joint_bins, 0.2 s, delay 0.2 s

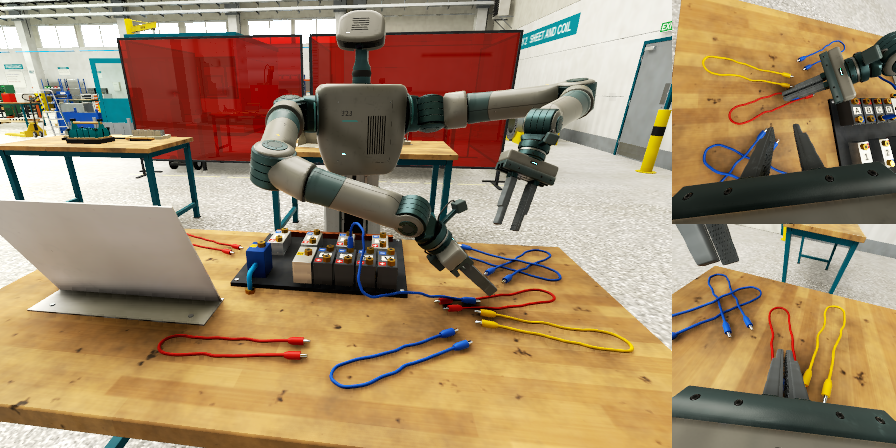R joints 79 9 -99 75 -73 34 -34, 658 208 902, 4 73 -68, 100 -6 0, 4. L joints 113 69 -118 124 -89 51 -132, 558 289 1020, 32 -37 -87, -16 -93 34, 34. Torso joints 730. Base. Camera 1325 -202 1327, -93 9 -36, 9 100 0

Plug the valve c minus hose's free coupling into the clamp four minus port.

127 127 128 127 128 128 127 14 128 128 128 128 128 128 128 68 128 128 128 128
